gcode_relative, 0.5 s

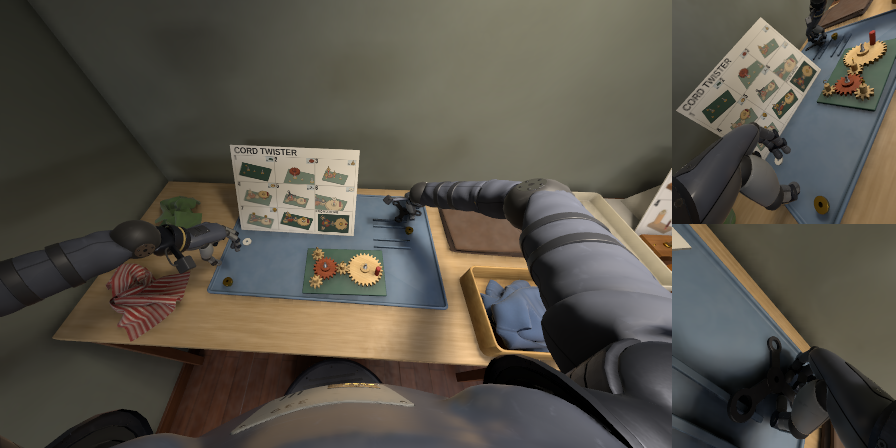R 661 -371 4, -11 -21 -97, 98 -19 -7, 10, tips 17 29 107, 18 64 108, 6 44 74, -10 40 66, -21 39 60. L 470 258 145, 0 0 -100, -77 64 0, 42, tips 15 -18 124, 24 -75 126, 6 -75 125, -10 -40 66, -21 -39 60. Camera 124 -8 691, 60 -7 -79, -12 -99 0

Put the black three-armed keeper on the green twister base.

T1 G91 G1 X-0.1 Y0.4 Z-0.6 A0.0 B0.0 C0.0 S0.0
T1 M100 (thumb) 0.5 7.1 -2.7
T1 M100 (index) 1.8 -7.5 -2.7
T1 M100 (middle) 0.1 0.4 -2.8
T1 M100 (ring) 0.1 -0.1 -2.5
T1 M100 (little) 0.2 0.0 -2.9
T2 G91 G1 X0.0 Y-0.1 Z0.0 A0.0 B0.0 C0.0 S41.5
